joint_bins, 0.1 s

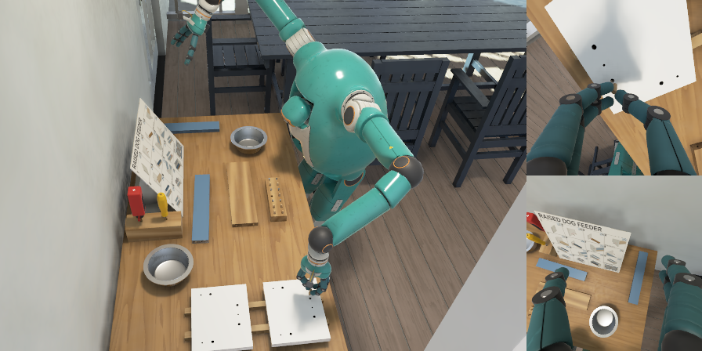R joints 150 83 -113 108 -78 71 -42, 506 -262 474, 56 0 -83, 4 -100 3, 126, tips 0 -75 146, 12 74 147, -12 74 147. L joints 28 100 -45 87 -77 63 -48, 346 602 91, 0 -1 -100, 72 -69 1, 0, tips 0 9 146, 12 -9 148, -12 -8 146. Torso joints 474. Base. Camera 805 1254 1283, -29 -67 -68, -93 36 4

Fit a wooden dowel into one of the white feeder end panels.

128 128 128 128 128 128 128 255 128 128 128 128 128 128 128 128 128 127 126 127 127 127 127 127 1 128 128 128 128 128 128 128 128 128 128 128 128 128
